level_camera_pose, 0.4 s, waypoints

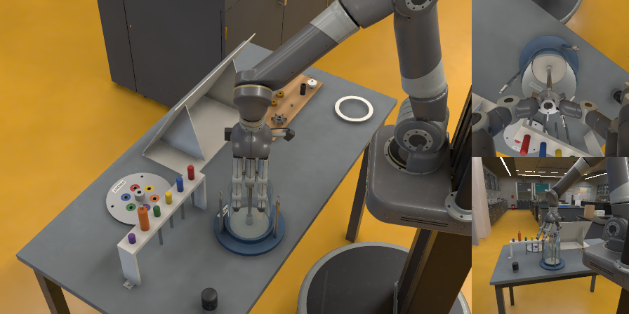R 40 1200 1078, 0 100 -1, -5 -1 -100, 25, tips 0 -27 158, 30 110 169, 0 21 160, -30 109 169. Base. Camera 1431, 0 73 69, 100 0 0
R510800519500600499495499400025t500500500i500500500m500500500r500500500 B500500500

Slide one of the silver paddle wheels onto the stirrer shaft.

R510805519500600499495499400011t500503498i500505496m500495498 B500500499
